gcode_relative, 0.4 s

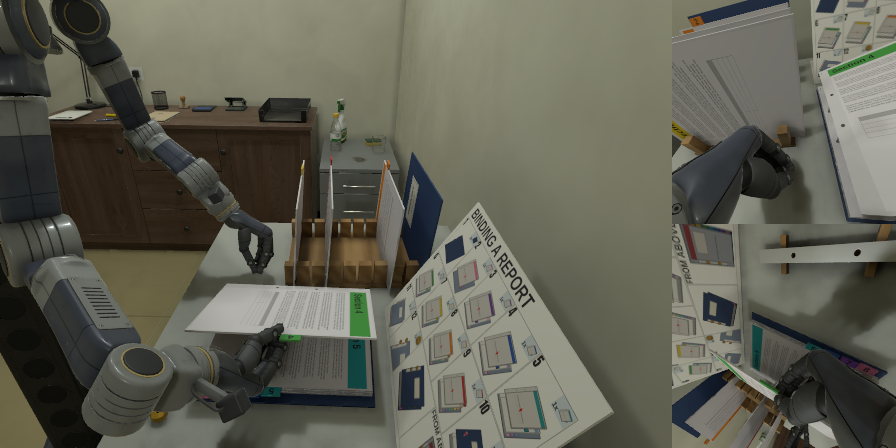R 385 -403 123, 69 72 6, 15 -6 -99, 0, tips 16 40 123, 20 54 124, 4 54 124, -13 54 122, -27 54 109. L 381 -105 50, -7 -39 -92, -99 -6 10, 0, tips 15 -42 124, 22 -51 126, 4 -49 125, -12 -51 122, -28 -53 109. Base. Camera 339 -854 561, 26 84 -48, 96 -29 1

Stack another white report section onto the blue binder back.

T1 G91 G1 X0.2 Y0.9 Z-13.6 A-1.7 B0.5 C0.3 S0.0
T2 G91 G1 X0.0 Y0.0 Z0.0 A0.0 B0.0 C0.0 S0.3
